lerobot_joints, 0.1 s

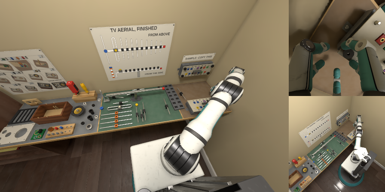R joints 58 63 45 0 72 -129, 444 -623 68, 0 0 -100, 33 94 0, 64, tips 0 -39 147, 34 -18 146, 24 32 146, -24 33 147, -38 -12 147. Torso joints 665. Base. Camera 17 165 758, 63 -14 -77, -23 -97 0
{"j1.pos": 58.4, "j2.pos": 63.2, "j3.pos": 44.6, "j4.pos": 0.2, "j5.pos": 72.1, "j6.pos": -129.3, "grip.pos": 40, "thumb_x.pos": 0.0, "thumb_y.pos": -39.5, "thumb_z.pos": 146.5, "index_x.pos": 33.8, "index_y.pos": -17.7, "index_z.pos": 146.3, "middle_x.pos": 23.5, "middle_y.pos": 32.4, "middle_z.pos": 146.3, "ring_x.pos": -23.7, "ring_y.pos": 32.6, "ring_z.pos": 146.7, "little_x.pos": -38.2, "little_y.pos": -12.3, "little_z.pos": 146.5, "t1.pos": 665.3, "forward.pos": 0.0, "left.pos": 0.0, "turn_left.pos": 0.0}

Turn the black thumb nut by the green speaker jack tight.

{"j1.pos": 58.1, "j2.pos": 60.0, "j3.pos": 50.5, "j4.pos": 0.2, "j5.pos": 69.4, "j6.pos": -129.0, "grip.pos": 41, "thumb_x.pos": 0.0, "thumb_y.pos": -40.2, "thumb_z.pos": 146.5, "index_x.pos": 39.3, "index_y.pos": -18.6, "index_z.pos": 147.7, "middle_x.pos": 23.6, "middle_y.pos": 32.6, "middle_z.pos": 146.6, "ring_x.pos": -23.7, "ring_y.pos": 32.7, "ring_z.pos": 146.6, "little_x.pos": -38.3, "little_y.pos": -12.4, "little_z.pos": 146.5, "t1.pos": 665.4, "forward.pos": -0.2, "left.pos": 0.2, "turn_left.pos": 0.0}
